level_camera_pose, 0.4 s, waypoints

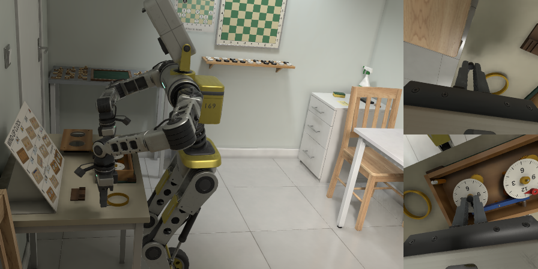R -301 794 1714, 20 98 2, 12 0 -99, 12. L -257 804 1304, 0 100 0, -34 0 94, 12. Base. Camera 854, 4 37 93, 99 -11 0
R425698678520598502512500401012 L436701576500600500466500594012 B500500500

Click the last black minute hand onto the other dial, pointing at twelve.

R425698678520598502512500401027 L436701576500600500466500594000
